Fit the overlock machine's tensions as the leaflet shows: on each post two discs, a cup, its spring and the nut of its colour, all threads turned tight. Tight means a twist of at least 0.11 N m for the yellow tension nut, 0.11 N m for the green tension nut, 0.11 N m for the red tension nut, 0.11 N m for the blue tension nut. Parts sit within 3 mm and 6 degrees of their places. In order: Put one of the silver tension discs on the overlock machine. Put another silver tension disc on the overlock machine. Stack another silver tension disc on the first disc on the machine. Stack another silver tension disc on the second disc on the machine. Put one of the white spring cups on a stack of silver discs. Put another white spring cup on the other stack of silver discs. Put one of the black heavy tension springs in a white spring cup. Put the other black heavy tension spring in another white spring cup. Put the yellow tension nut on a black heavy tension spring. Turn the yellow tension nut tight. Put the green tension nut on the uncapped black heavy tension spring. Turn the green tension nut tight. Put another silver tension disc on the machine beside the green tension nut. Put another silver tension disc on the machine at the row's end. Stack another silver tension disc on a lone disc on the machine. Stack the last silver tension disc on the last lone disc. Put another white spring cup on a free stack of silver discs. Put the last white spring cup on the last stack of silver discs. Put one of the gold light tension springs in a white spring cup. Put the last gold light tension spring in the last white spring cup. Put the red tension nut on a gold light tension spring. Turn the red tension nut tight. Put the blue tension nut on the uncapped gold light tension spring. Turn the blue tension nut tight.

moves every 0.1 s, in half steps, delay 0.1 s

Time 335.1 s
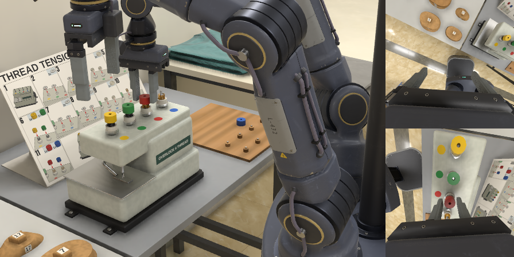C526 R467644591501600500401501513033e543565588 L458596496500600500528500596110e522563459

R502498501499390502500e501504515
R503498499499388502500
R503500499502390501500
R502500501502392501500
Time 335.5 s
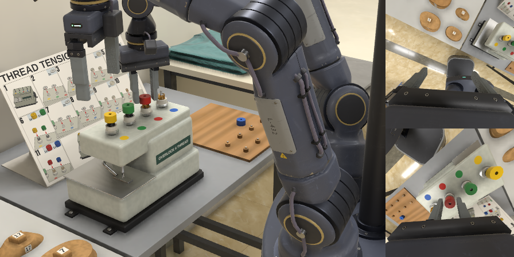C526 R467644591500600500422500437033e544566592 L458596496500600500528500596110e522563460

R502498501500426500500
R503498499500466500500
hold
R503498499500500500485
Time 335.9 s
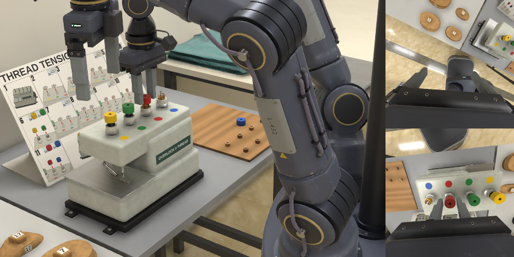C526 R467643591500600500440500420033e544567594 L458596496500600500528500596110e522563460

R502498501
hold
hold
hold
hold
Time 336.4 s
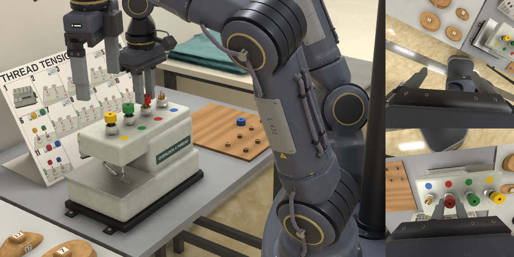C526 R467643591500600500440500420025e544567594 L458596496500600500528500596110e522563460

R502500501500502500500
R502500501500536500500
R502500501500580500490
R502500501500606500500
R502500501500614500500
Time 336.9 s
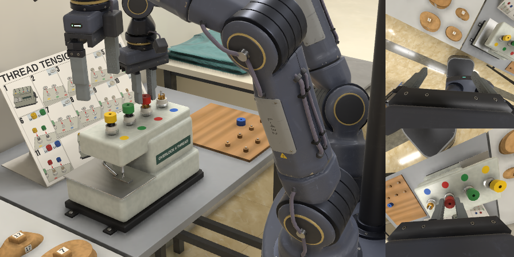C526 R467643591500600500406500466025e544566592 L458596496500600500528500596110e522563460

R502500501500612500500e499494474
R504500501500614500500
R504500501500614500500
R504500501500612500500
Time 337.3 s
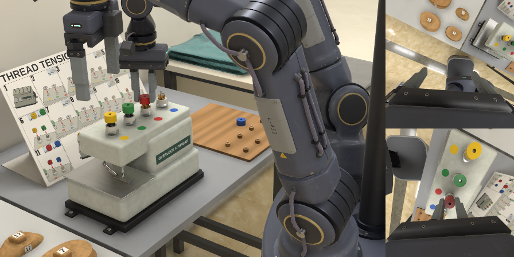C526 R467643591500600500407500536025e543565587 L458596496500600500528500596110e522563460

R504500501500614500500
R503500499500612500500e496498471
R503500499500614500500
R503500499500614500500
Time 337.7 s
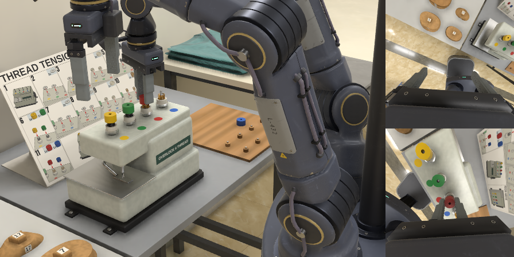C526 R467643591500600500463500593024e543565582 L458596496500600500528500596110e522563459

R502500501500612500500
R502500501500612500500e494500466
R502500501500612500500
R502500501500612500500
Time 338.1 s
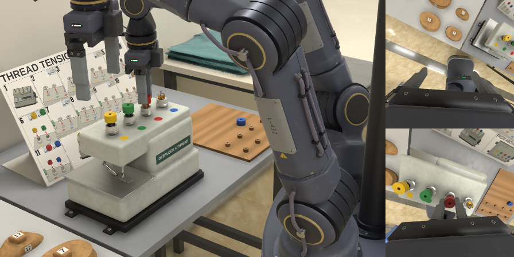C526 R467643591500600500551500586024e541564575 L458596496500600500528500596110e522563460

R502500501499612502500
R504500501499612502500e491506460
R504500501500610500500
R504500501500612500500
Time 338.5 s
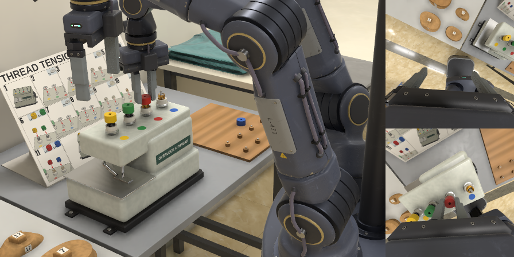C526 R467643591500600500595500532024e540566567 L458596496500600500528500596110e522563460

R504500501500614500500
R504500501500612500500
R504500501500610500500e483516455
R504500501500612500500
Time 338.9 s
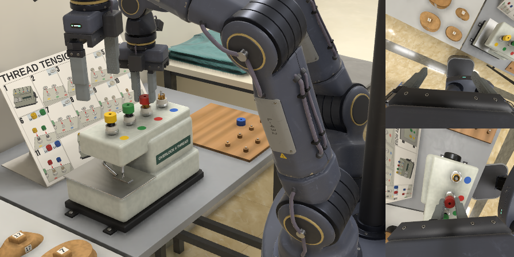C526 R467644591500600500583500445024e537568559 L458596496500600500528500596110e522563460

R504500501500592500500
R504500501500568500500
R504500501500550500500
R504500501500548500500
